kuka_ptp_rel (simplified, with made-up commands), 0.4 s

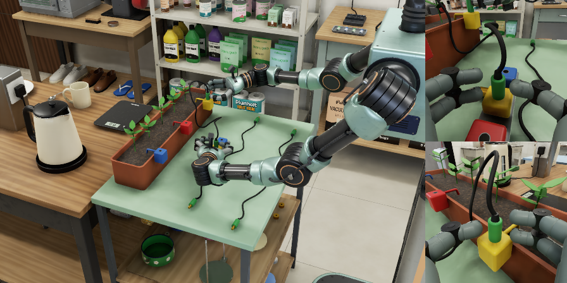R joints 36 17 43 98 -56 -8, 738 -238 954, 70 69 -17, 71 -70 5, 28, tips 0 -23 130, 12 22 130, -12 22 130. L joints 31 -5 41 81 -69 -19, 617 -38 886, 26 -95 -18, -97 -25 -8, 27, tips 0 23 129, 12 -22 130, -12 -22 130. Torso joints 761. Base. Camera 32 1254 1827, 35 -76 -55, -91 -41 -2

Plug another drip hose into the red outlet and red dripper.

R: PTP_REL {A1 -5.41, A2 4.48, A3 13.72, A4 -13.39, A5 -4.30, A6 11.96}
R: GRIP(26.8)
L: PTP_REL {A1 -5.05, A2 1.63, A3 17.86, A4 -15.25, A5 -3.77, A6 14.83}
L: GRIP(26.8)
